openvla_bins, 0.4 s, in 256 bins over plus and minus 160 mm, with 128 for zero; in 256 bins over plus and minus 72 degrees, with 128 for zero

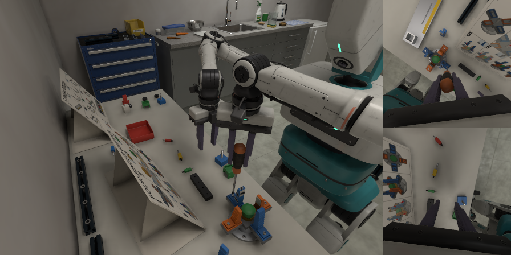R 58 62 805, 1 81 58, 88 -28 38, 46. L 130 91 594, 2 82 58, -96 -14 23, 30. Base. Camera 636, -2 -82 -57

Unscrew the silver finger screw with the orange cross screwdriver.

128 128 128 128 128 128 92 128 129 128 130 202 180 0 128 128 128
